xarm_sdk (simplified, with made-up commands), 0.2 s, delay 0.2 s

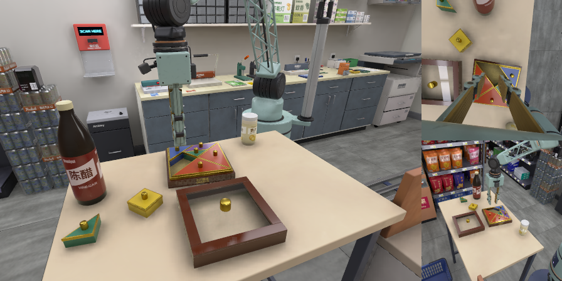R 748 -147 134, -1 0 -100, -81 -59 0, 42. Base. Camera 1291 192 425, -83 -35 -44, -39 92 -1
arm.set_servo_cartesian([747.7, -146.6, 133.8, 179.8, 0.5, -53.9])
arm.set_gripper_position(204)
base.move(0.0, 0.0, 0.0)

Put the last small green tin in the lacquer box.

arm.set_servo_cartesian([850.2, -168.5, 131.7, 180.2, 0.0, -53.9])
